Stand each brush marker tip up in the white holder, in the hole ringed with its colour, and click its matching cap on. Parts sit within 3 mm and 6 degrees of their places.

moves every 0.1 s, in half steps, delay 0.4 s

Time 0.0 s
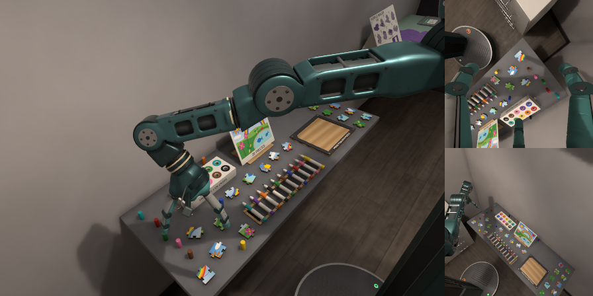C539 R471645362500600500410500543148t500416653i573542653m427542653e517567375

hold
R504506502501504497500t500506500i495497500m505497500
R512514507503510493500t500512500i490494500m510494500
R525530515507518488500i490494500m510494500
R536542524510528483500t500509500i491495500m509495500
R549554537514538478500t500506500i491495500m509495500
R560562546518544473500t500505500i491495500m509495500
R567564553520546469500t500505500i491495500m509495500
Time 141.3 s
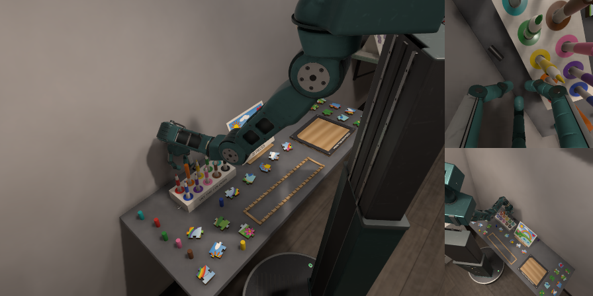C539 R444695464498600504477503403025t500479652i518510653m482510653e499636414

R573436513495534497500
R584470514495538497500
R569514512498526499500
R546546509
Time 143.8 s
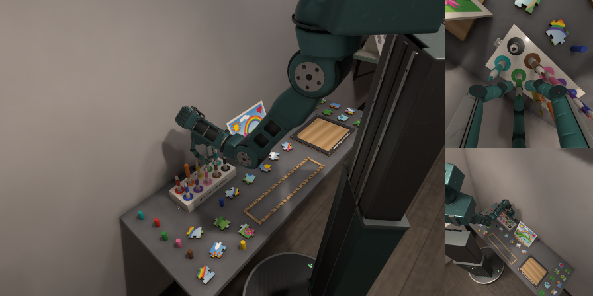C539 R467692467500600499444500417025t500479652i518510653m482511653e510641414

Rt500505500i495497500m505497500
Rt500505500i495497500m505497500
Ri495497500m505497500
Rt500505500i495497499m505497499
Rt500502498i495497497m505497497
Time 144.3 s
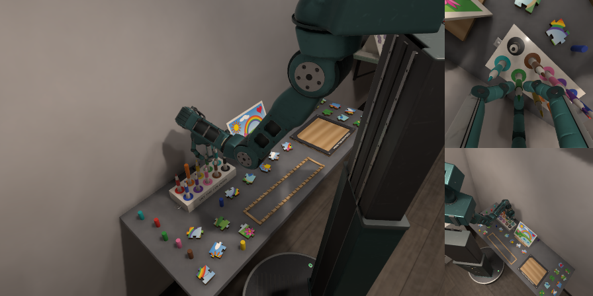C539 R467692467500600500444500417016t500484652i514508653m486508653e510641414

Rt500505497i492495495m508495495
hold
Ri493496496m507496496
Ri494496496m506496496
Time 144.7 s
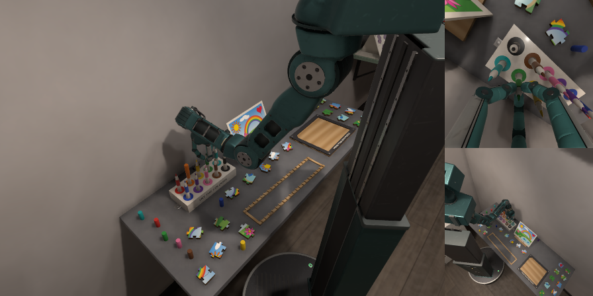C539 R467691467500600500444500417009t500487653i511506654m489506654e510641414

hold
R500498500
R500488500
R500476500
R500464500
R500456500
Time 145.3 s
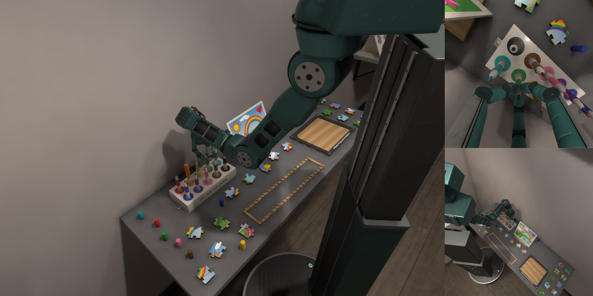C539 R467692467500600500444500417008t500487652i510506652m490506652e510641414

R500458500
R500468500
R500482500
hold
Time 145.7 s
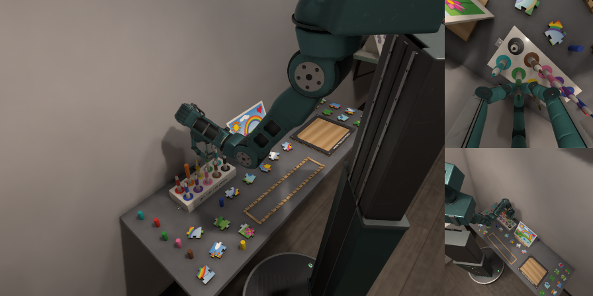C539 R467686468500600500444500417008t500487652i510506652m490506652e509641415

hold
hold
hold
R500490500502498501500
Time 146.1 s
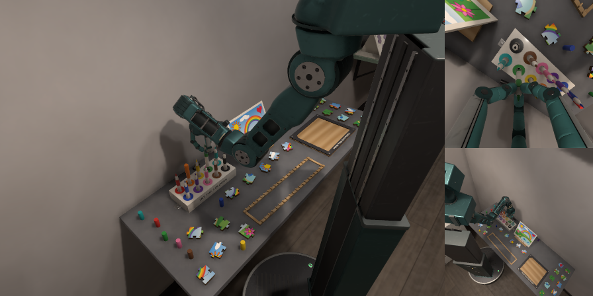C539 R467680468500600500444500417008t500487652i510506652m490506652e509640416

R497482505505494505500
R492484516510490508500
R487494532513486509500i495495497m505496497
R478508553517482512500i495495497m505495497
R471520567518482514500i495495497m505495497
R472530563516486513500i495495497m505495497
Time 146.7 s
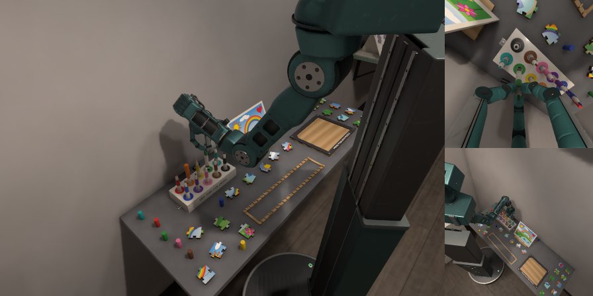C539 R467678468498600502447501415008t500487652i510506652m490506652e509641415

R479534549510492508500i495495497m505495497
R488534526i495495497m505495497
R494530510t500506498i494495497m506495497
R498524500t500506497i493494496m507494496
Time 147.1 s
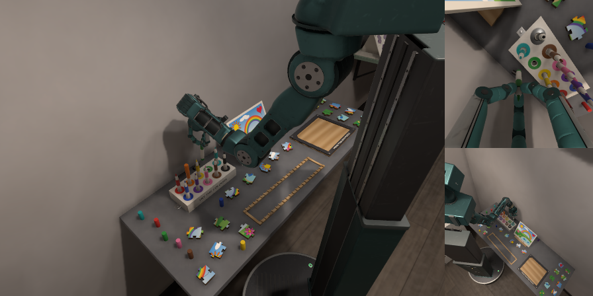C539 R462680480489599513457507410008t500487652i510506652m490506652e510640417

R500520500t500507496i492493495m508494495
R502520500t500508496i491493494m509493494
R500522500i490492494m510492494
R499522496t500509495i489492493m511492493
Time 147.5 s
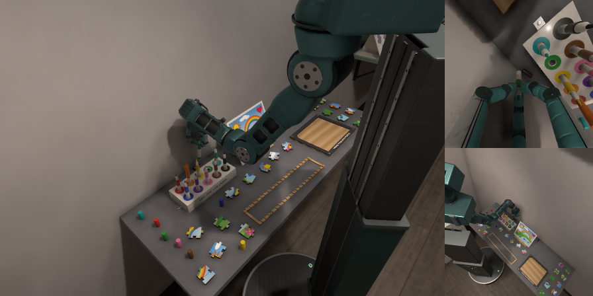C539 R459687485487598515459508409008t500488652i510506652m490506652e510640418

R496518493t500510494i488491492m512491492
R492512485t500511494i487491491m513491491
R489504480t500511494i486490491m514490491
R488500476i486490491m514490491
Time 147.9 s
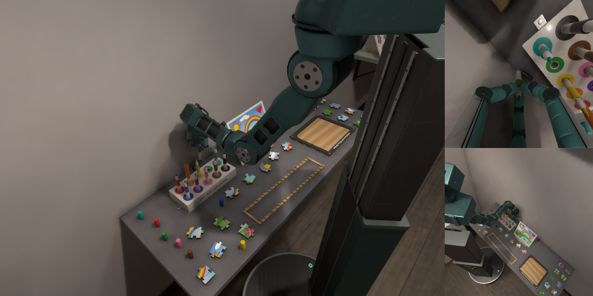C539 R459692485487598515458508409007t500488652i510506652m490506652e510640418

R486500477i486490491m514490491
R486500477i486490491m514490491
R484500477498498499500t500512494i486490491m514490491
R484498477497498497500i486490491m514490491
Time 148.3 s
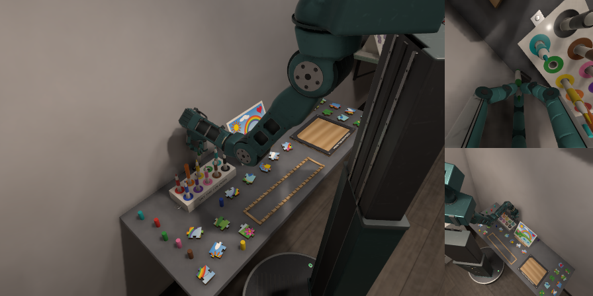C539 R458693482487598515458509409006t500488651i509505652m490506652e510641416

R483498480495500497500i486490491m514490491
R481498480495500495500i486490491m514490491
R481498482495500495500i486490491m514490491
R482498484495500495500i486490491m514490491
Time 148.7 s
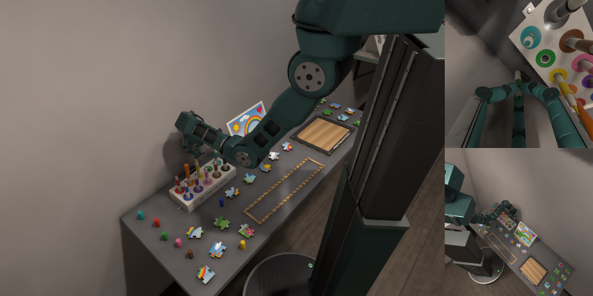C539 R455694477487598514459508409006t500488651i509505652m490506652e508640414

R486500487i486490491m514490491
R492498492498500499500i486490491m514490491
Ri486490491m514490491
Ri486490491m514490491
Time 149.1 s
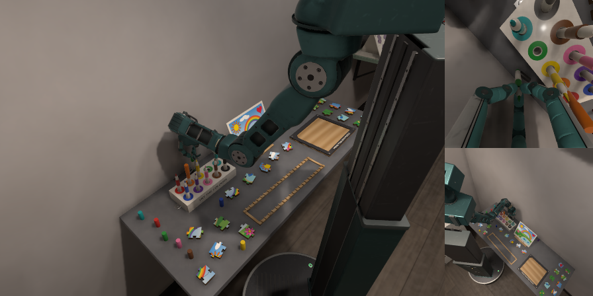C539 R451693473490599511459506409006t500488651i509505652m490506652e504638415

Ri486490491m514490491
Ri486490491m514490491
Ri486490491m514490491
Ri486490491m514489491
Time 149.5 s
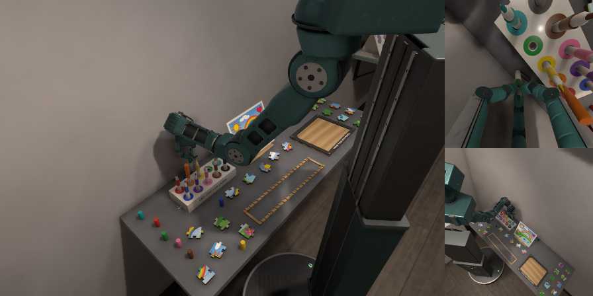C539 R449693471491599510459505409006t500488651i509505652m490506652e503638415

Ri486490491m514489491
Ri486490491m514489491
R495500497498500499500i486490491m514489491
R492500492494498500500i486489491m514489491
R487500489492496500500i486489491m514489491
R486500487492496500500i486489491m514489491
R486498487492498500500i486489491m514489491
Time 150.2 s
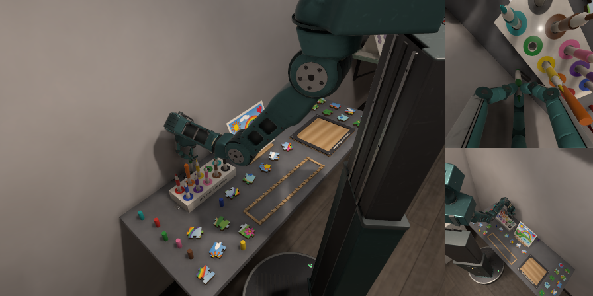C539 R449693471491599510459505409006t500488651i509505652m490506652e503637415

R486498487490498500500i486489490m514489490
R487500489490496500500i486489490m514489490
R486500487492496500500i486489490m514489490
R486500485493498498500i487489491m513489491
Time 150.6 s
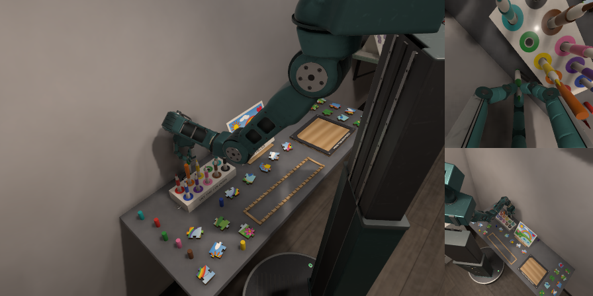C539 R447693469492600504461500408006t500488651i509505652m490506652e501636416

R483498484495498497500i487489491m513489491
R483498482501498496500i487489490m513489490
R483498482504500493500i487489490m513489490
R484500479506500490500i487489490m513489490
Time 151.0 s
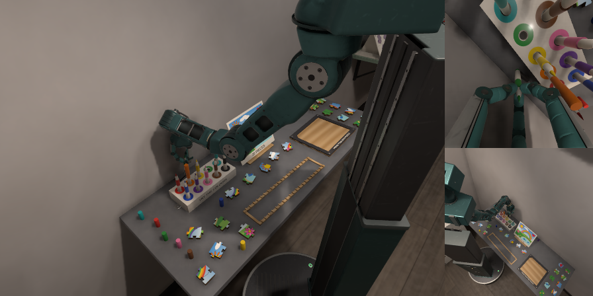C539 R444693466492600497463494407006t500488651i509505652m490506652e498634417

R485500481506500492500i487489491m513489491
R483500480506500492500i487489491m513489491
R484500479506502492500i487489491m513489491
R483500480504500491500i487489491m513489491
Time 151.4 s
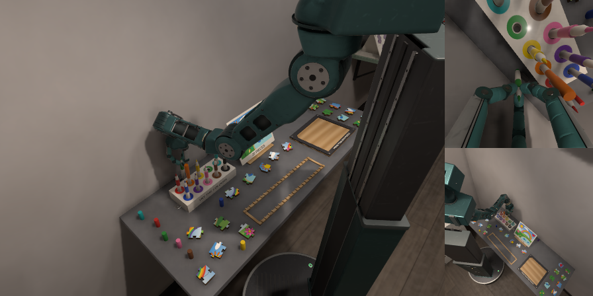C539 R441693462496600498464497407006t500488651i509505652m490506652e494632416

R483500482504500493500i487489491m513489491
R483500482506500492500i487489491m513489491
R484500479506500492500i487489491m513489491
R483500480506500492500i487489491m513489491
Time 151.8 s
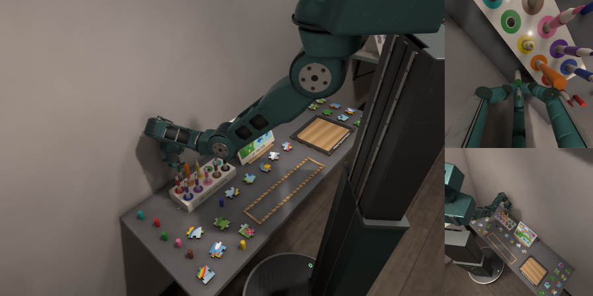C539 R438693458502600502463503407006t500488651i509505652m490506652e489629414

R484500479504500493500i487489491m513489491
R484500479504500493500i487489491m513489491
R486500479i487489491m513489491
R486500477i487489491m513489491
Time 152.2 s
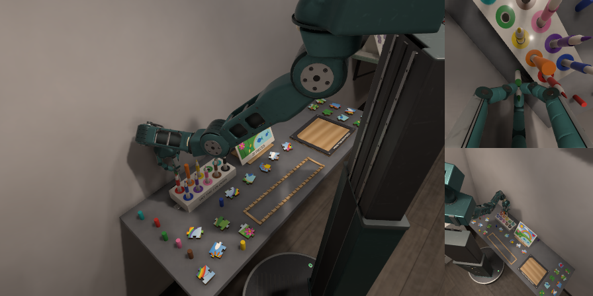C539 R434693454508600506464509407006t500488651i509505652m490506652e484624411

R489500474499498504500i487489491m513489491
R487498474498498507500i487489491m513489491
R488500476497498505500i487489491m513489491
R484498477499498504500i487489491m513489491
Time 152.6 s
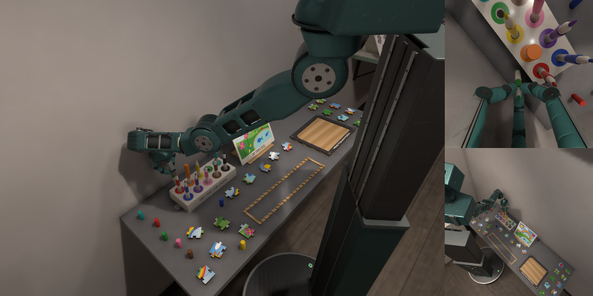C539 R431693450512599509464513408006t500488651i509505652m490506652e479619410

R484500477499498504500i487489491m513489491
R483500480497498505500i487489491m513489491
R485500481i487489491m513489491
R491500488i487489491m513488491
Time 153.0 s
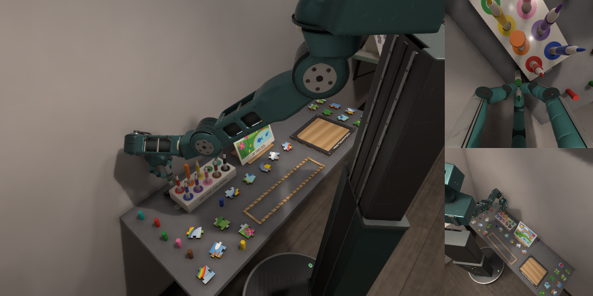C539 R429693444508599508465510407006t500488651i509505652m490506652e479621407

Ri487489491m513488491
Ri487489491m513488491
Ri487489491m513488491
Ri487489491m513488491
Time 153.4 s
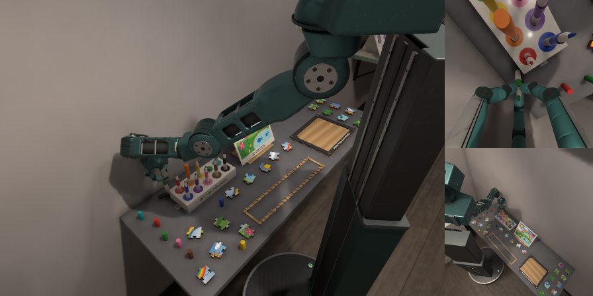C539 R425693440505600507466508406006t500488651i509505652m490506652e478620405

Ri487489491m513488491
Ri487489491m513488491
Ri487489491m513488491
Ri487489491m513488491
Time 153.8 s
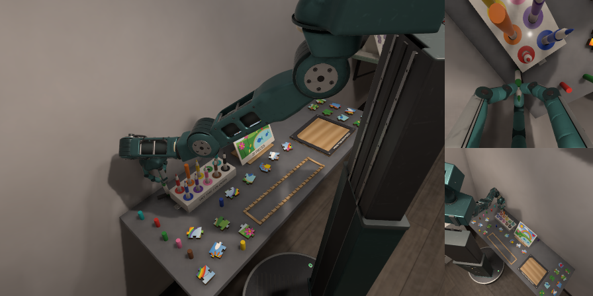C539 R425693440505600507466508406006t500488651i509505652m490506652e478620405

R498498500500498502500i487489491m513488491
R495498503500496502500i487489491m513488491
R493498504502494501500i487489491m513488491
R490498502502494501500i487489491m513488491
R489500499502492501500i487489491m513488491
R489500499502492501500i487489491m513488491
R489500499503494503500i487489491m513488491
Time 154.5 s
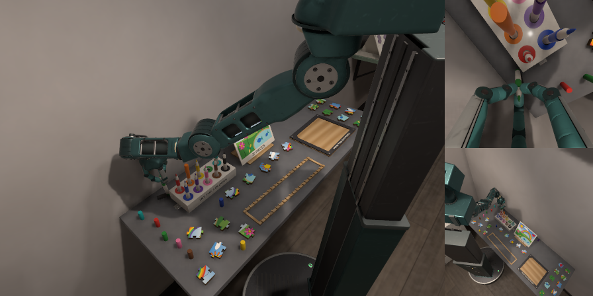C539 R424693441505600507467508406006t500488651i509505652m490506652e478620405

R490500500503494503500i487489491m513488491
R489500499502494501500i487489491m513488491
R489500499502492501500i488489491m513488491
R489500497502492501500i488489491m513488491
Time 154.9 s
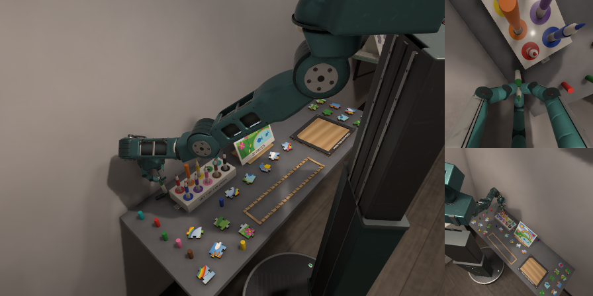C539 R422693441503600509472510404006t500488651i509505652m490506652e478620405

R491502496502494501500i488489491m513488491
R489500497503494503500i488489491m513488491
R489500497503494503500i488489491m513488491
R490500494502492501500i488489491m513488491
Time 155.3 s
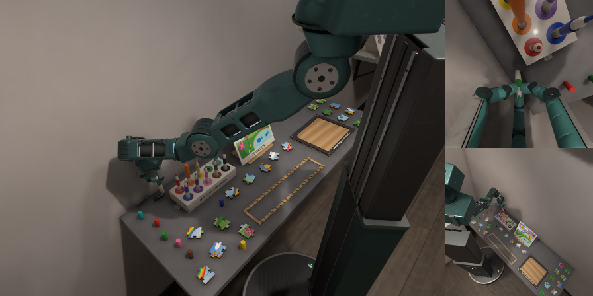C539 R420693440501599511477511403006t500488651i509505652m490506652e477619404

R490500494502492501500i488489491m513488491
R490500494502494501500i488489491m513488491
R490500494502494501500i488489491m513488491
R492500494502494501500i488489492m513488491
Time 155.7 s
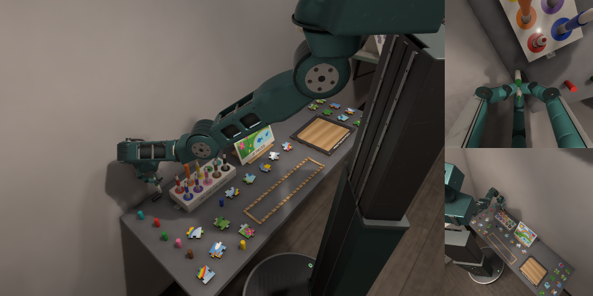C539 R418693440499599513481513403006t500488651i509505652m490506652e477619403

R494502493502494501500i488489492m513488491
Ri488489492m513488491
Ri488489491m513488491
Ri487489491m512488491
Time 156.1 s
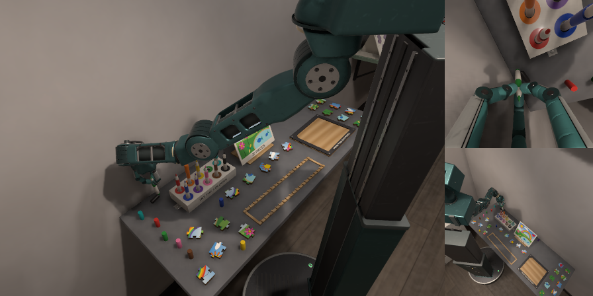C539 R416693438497599515486514402006t500488651i509505652m490506652e477619402

Ri487489491m512488491
Ri488489491m512488491
Ri488489491m512488491
Ri488489491m512488491
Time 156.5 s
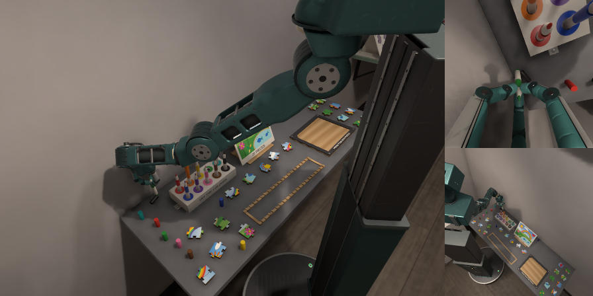C539 R415693438497599516488515402006t500488651i510505652m490506652e477620401

Ri488489491m512488491
R500498498i488489491m512488491
R496500493i488489491m512488491
R492500485500498502500i488489491m512488491
R489500482500496502500i488489491m512488491
R489500480i488489491m512488491
R491500480498496500500i488489491m512488491
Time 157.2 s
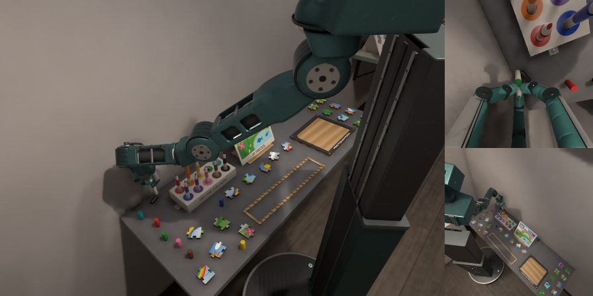C539 R415693438496599516488515402006t500488651i509505652m490506652e477619401

R492498477i488489491m512488491
R495500479498498500500i488489491m512488491
R494498477500498500500i488489491m512488491
R496500476500498500500i488489491m512488491
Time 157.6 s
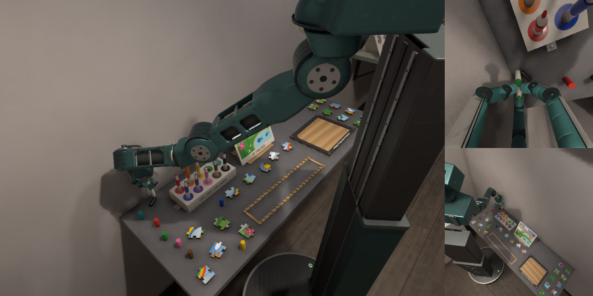C539 R413693434495599516490515402006t500488651i509505652m490506652e476618399

R498500476500498500500i488489491m512488491
R501500479i488489491m512488491
R501500481i488489491m512488491
Ri488489491m512488491
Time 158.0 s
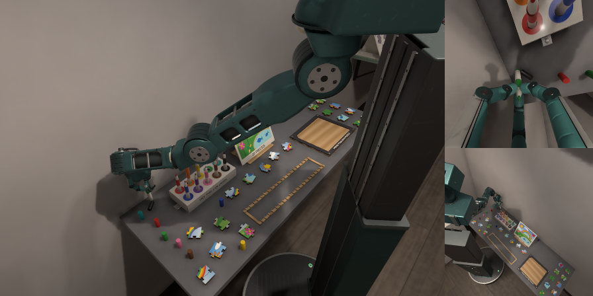C539 R412693429495599515492514401006t500488651i509505652m490506652e476618397

R501500496i488489491m512488491
Ri488489491m512488491
Ri488489491m512488491
Ri488489491m512488491
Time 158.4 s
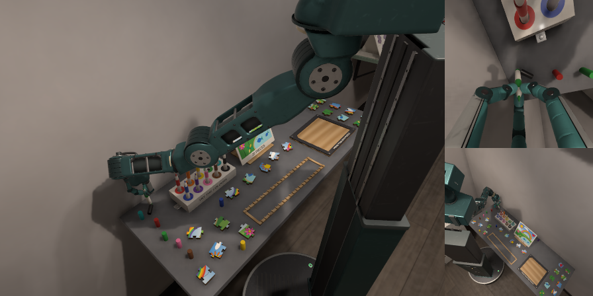C539 R412693425495599515492514401006t500488651i509505652m490506652e476619395

Rt500513493i488489491m512488491
Ri488489491m512488491
Ri488489491m512488491
Rt500512494i488489492m512488491
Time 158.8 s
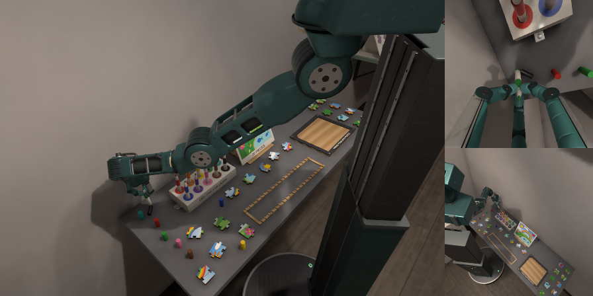C539 R412693425495599515492514401006t500489651i509505652m490506652e476620395

R497500497i488489492m512488491
R494500491i488489492m512488491
R491500488t500512493i488488491m512488491
R489498488i488488491m512488491
R491500488i488488491m512488491
R493500487t500512494i488488491m512488491
Ri488488491m512488491
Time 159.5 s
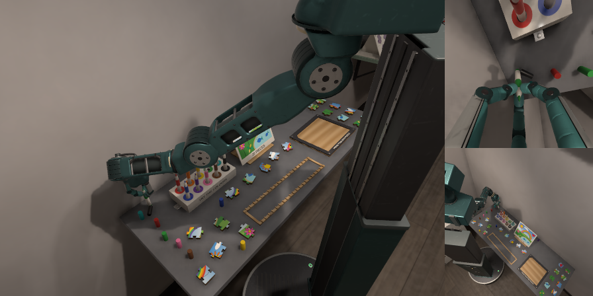C539 R411693424495599515492514401006t500489651i510506652m490506652e475617394

Ri488488491m512488491
Ri488488491m512488491
Ri488488491m512488491
Ri488488491m512488491
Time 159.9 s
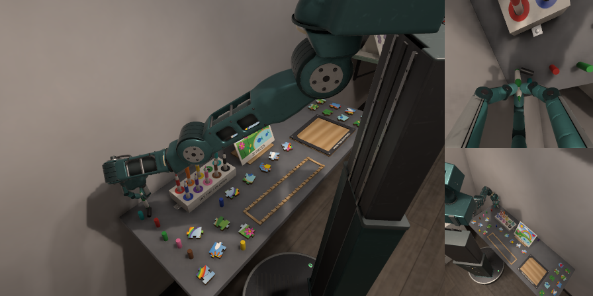C539 R409693421495599515492514401006t500489651i510505652m490506652e472613393

Ri488488491m512488491
Ri488488491m512488491
Ri488488491m512488491
R500498500i488488491m512488491
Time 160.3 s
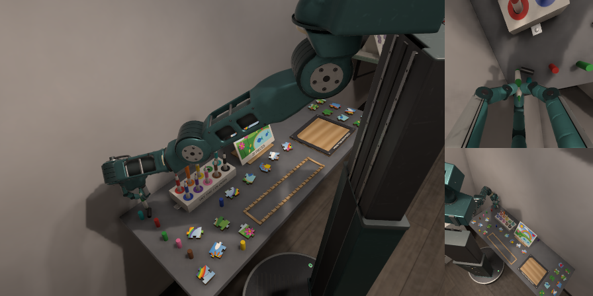C539 R409693421495599515492514401006t500489651i510505652m490506652e472613393

R499490502i488488491m512488491
R499480504i488488491m512488491
R498466509i488488491m512488491
R501456514i488488491m512488491
R512450532i488488491m512488491
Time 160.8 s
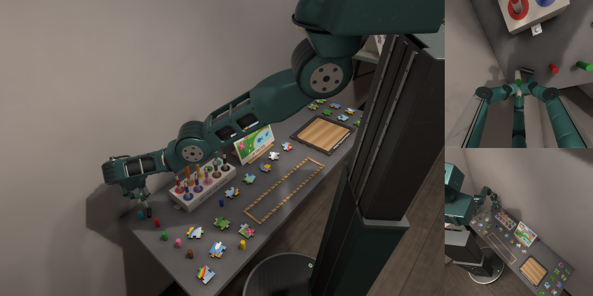C539 R409693421495599515492514401006t500489651i510505652m490506652e472614393

R528452553i488488491m512488491
R549458572496500499500i488488491m512488491
R566466580493500498500i488488491m512488491
R577472584491500498500i488488491m512488491
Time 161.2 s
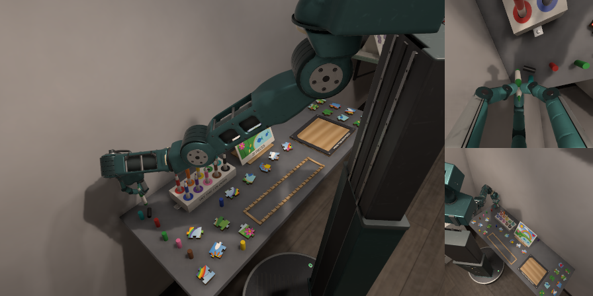C539 R409685423495599515492514401006t500489651i510505652m490506652e477620395

R580478581493500498500i488488491m512488491
R585484578493500498500i488488491m512488491
R589488575493500496500i488488491m512488491
R592492570493500496500i488488491m512488491
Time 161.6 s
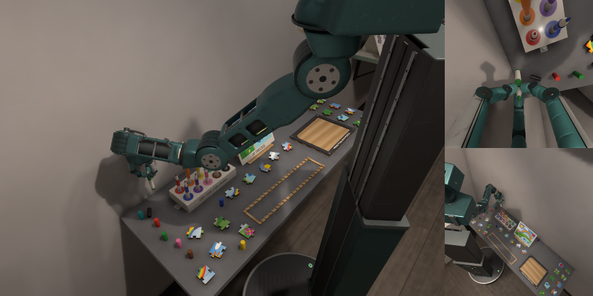C539 R420677438495599511492511401006t500489651i510505652m490506652e487630403

R593496565493500498500i488488491m512488491
R597502558493500498500i488488491m512488491
R599508549493500498500i488488491m512488491
R591518535493500496500i488488491m512488491
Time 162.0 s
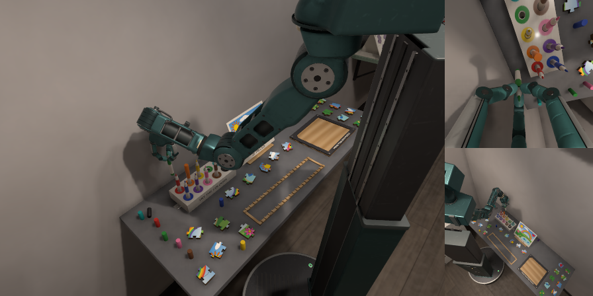C539 R438674454497600506493505400006t500489651i510505652m490506652e498636410

R576524522493500496500i488488491m512488491
R546528511493500498500i488488491m512488491
R519528503i488488491m512488491
R506520499500500498500i488488491m512488491
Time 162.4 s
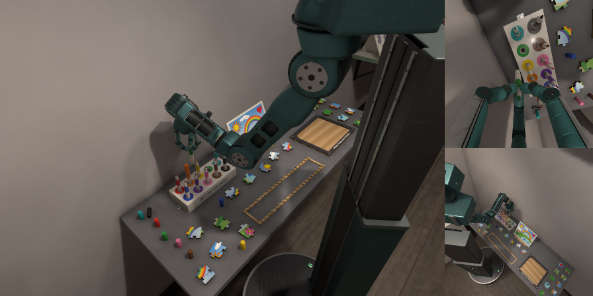C539 R458675466498600500493500400006t500489651i510505652m490506652e510642413

Ri488488491m512488491
R498500500i488488491m512488491
Ri488488491m512488491
Ri488488491m512487491
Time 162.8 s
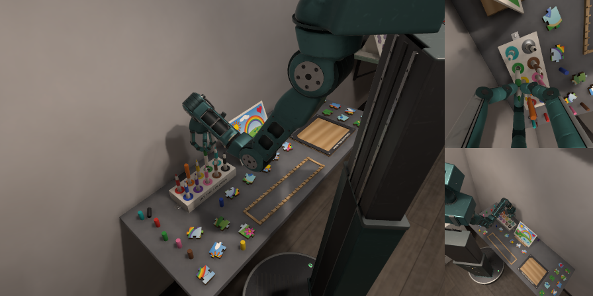C539 R467681467500600496493496400006t500489651i510505652m490506652e515643413

Ri488488491m512487491
Ri488488491m512487491
Ri488488491m512488491
Ri488488491m512487491
R500508500i488488491m512487491
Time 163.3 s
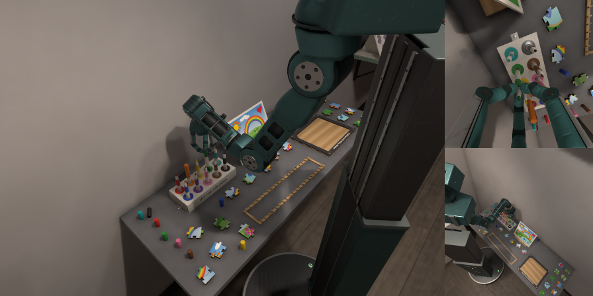C539 R467681467501600497493497400006t500489651i510505652m490506652e515643413

R500520500498500499500i488488491m512487491
R500528500i488488491m512487491
R500528500i488488491m512487491
R502528500i488488491m512487491
R502526500i488488491m512487491
R500526500i488488491m512487491
